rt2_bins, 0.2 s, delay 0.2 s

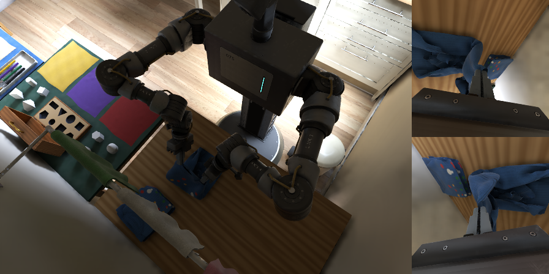R 496 -60 947, 53 26 -81, -85 8 -53, 3. L 498 68 948, 53 -27 -80, 84 7 53, 2. Base. Camera 618 267 1949, -25 -28 -93, -60 79 -8

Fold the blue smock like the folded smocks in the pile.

0 114 128 118 131 130 130 255 114 129 118 126 129 126 255 128 128 128
